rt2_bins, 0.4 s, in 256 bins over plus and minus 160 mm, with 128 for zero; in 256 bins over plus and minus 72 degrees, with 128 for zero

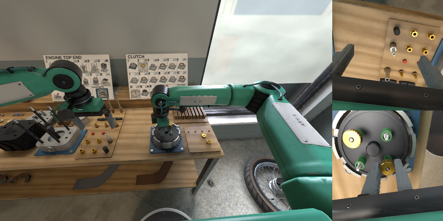R 498 -8 92, 0 0 -100, -99 -15 0, 24. L 452 250 201, 1 0 -100, 2 100 0, 110. Base. Camera 140 -4 536, 76 -5 -65, -7 -100 0

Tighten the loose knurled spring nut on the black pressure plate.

0 128 128 128 128 128 130 165 128 128 128 128 128 128 1 128 128 128
